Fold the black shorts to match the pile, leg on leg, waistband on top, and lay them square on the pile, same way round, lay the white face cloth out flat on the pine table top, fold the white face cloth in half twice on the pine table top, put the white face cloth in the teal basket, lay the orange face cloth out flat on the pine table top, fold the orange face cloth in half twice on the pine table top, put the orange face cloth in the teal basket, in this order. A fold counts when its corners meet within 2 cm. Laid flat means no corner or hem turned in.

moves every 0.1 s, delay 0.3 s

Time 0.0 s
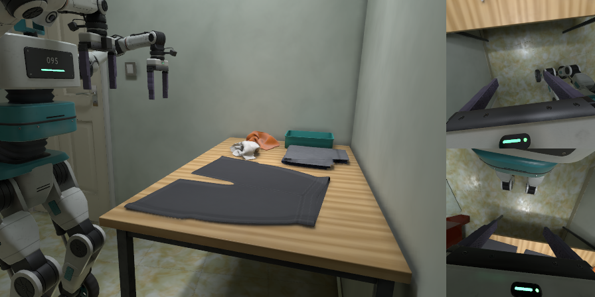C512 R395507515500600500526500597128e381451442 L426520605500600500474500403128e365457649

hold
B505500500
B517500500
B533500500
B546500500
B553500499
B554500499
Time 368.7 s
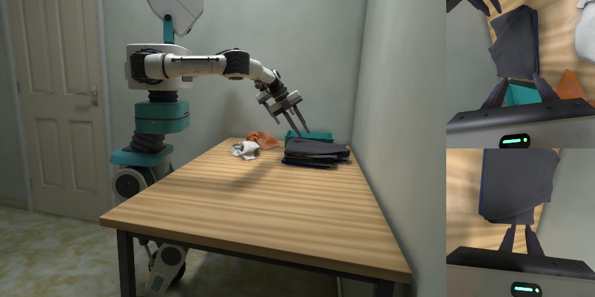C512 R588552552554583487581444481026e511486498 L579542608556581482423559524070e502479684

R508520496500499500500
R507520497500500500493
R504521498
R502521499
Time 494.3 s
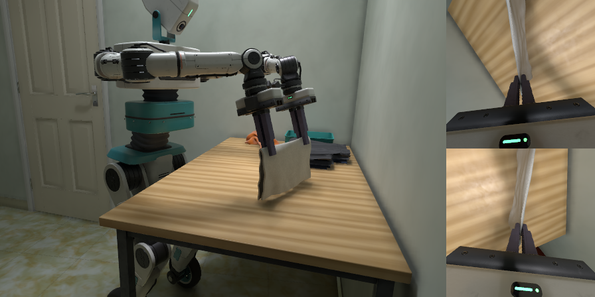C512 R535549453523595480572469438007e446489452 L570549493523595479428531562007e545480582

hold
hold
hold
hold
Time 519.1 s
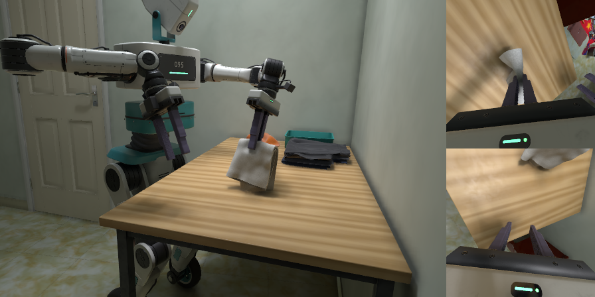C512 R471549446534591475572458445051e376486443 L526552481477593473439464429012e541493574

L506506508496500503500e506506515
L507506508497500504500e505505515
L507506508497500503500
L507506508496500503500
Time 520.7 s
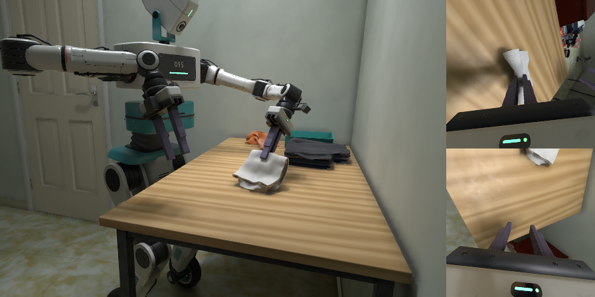C512 R471549446534591475572458445051e376486443 L537564494461580455447440439012e548508598

L505509506497500502500
L505509506497500503500
L505508506497500503500
L506509507497500502500
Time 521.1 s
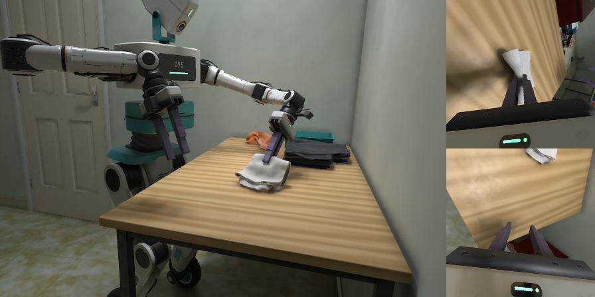C512 R471549446534591475572458445051e376486443 L540568497458577451450436442012e547512602

L506509507498500502500
L506509507498500502500
L505508506497500502500
L505508506497500502500
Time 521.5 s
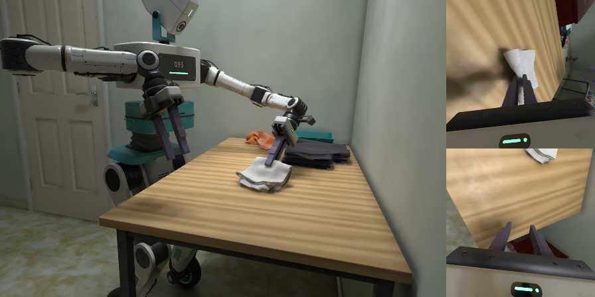C512 R471549446534591475572458445051e376486443 L542572500455573448452432445012e546515605

L506508507498500502500
L506508508498500502500
L506505507498500502500
L506504506
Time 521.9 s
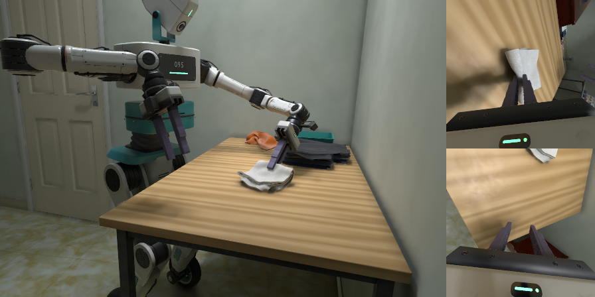C512 R471549446534591475572458445051e376486443 L545575503453570446454428448012e545518607

L505503505499500501500
L503502504
hold
hold
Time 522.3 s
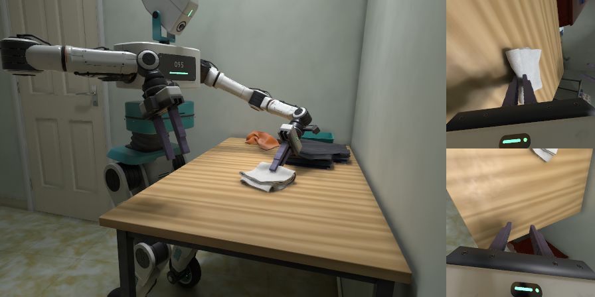C512 R471549446534591475572458445051e376486443 L547578506451567444456426449012e544520608

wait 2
R500500500501500500500 L499498499
R501499501504501500500 L499497498501500499500
R503498503507501501500 L499496497
R504498504509501501500 L498495496501500499500e502493500
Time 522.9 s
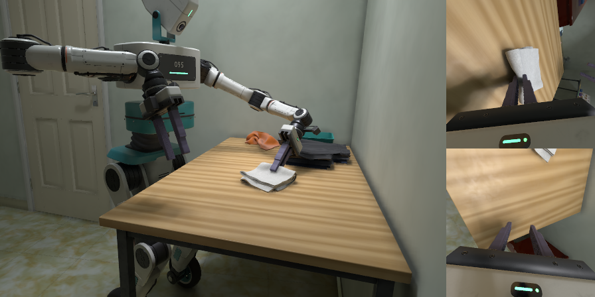C512 R471549446534591475573458445051e376486443 L548578506451567444456426449012e544521609

R505498505511502501500 L496492496501500499500
R506498506514503502500 L496490495502500498500
R508497506516503502500 L496489494503500498500
R508496506516503502500 L496488494503500498500
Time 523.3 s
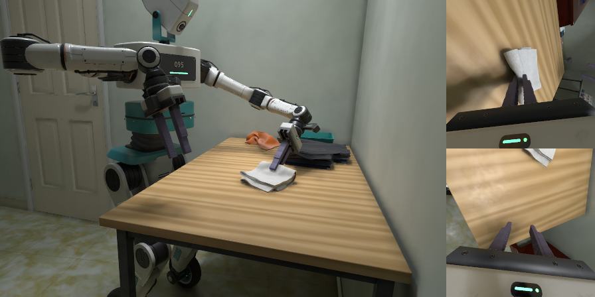C512 R473548447532593485572465440051e377486442 L547576505452569445455427448012e545519608

R507496507516502502500 L496486495502500498500
R508496508516502501500 L496485496502500498500
R508496507516503501500 L497485497502500498500
R508495507516503502500 L497485497502501498500
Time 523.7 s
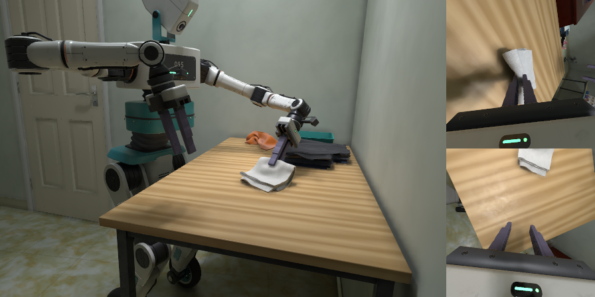C512 R476547450529595506570483430051e381485441 L545571503455572448453431445012e546515607

R508495507516503502500 L497484498502501498500
R509495508515503502500 L497483499503500498500
R509495508515503502500 L497482500503500498500
R509494508516503501500 L497481501503500498500
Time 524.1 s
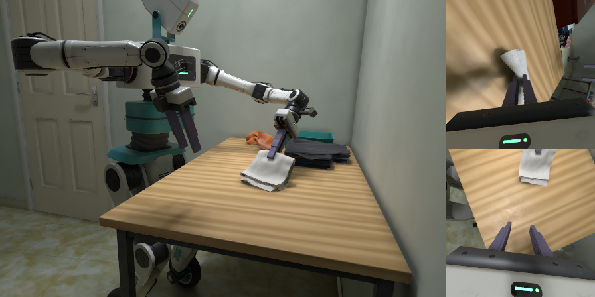C512 R480545453528592528567502426051e385486440 L544564501457575450450434443012e548512606

R509494508516503501500 L498480500503500498500
R508494507516503502500e513502498 L498478500503500498500e504482496
R509493508516503502500 L497477500503500498500e503483498
R510493508516503502500 L497476501503500498500e502486497
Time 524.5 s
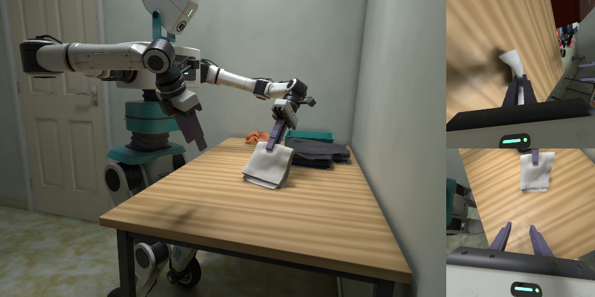C512 R483542457528583548563522426051e391487439 L543556501460579453448438440012e549507605

R510493509516503502500 L497475501503501498500e502484495
R510493508516503501500 L498474500503501497500e502482494
R509492508516503502500 L497474500503500497500
R510492508515503502500 L497473500503500498500
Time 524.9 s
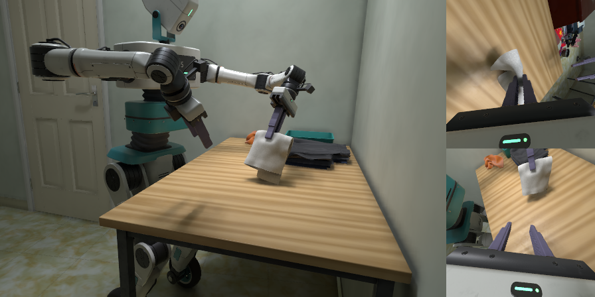C512 R488539460528570566559542431051e397489438 L541546501463582457447443438012e550500604

R510492509515503502500 L498473500503500498500
R510491508516503502500 L498473501503500498500
R510491508516503501500 L497473501503500498500
R510492508516503501500 L497473500503500498500
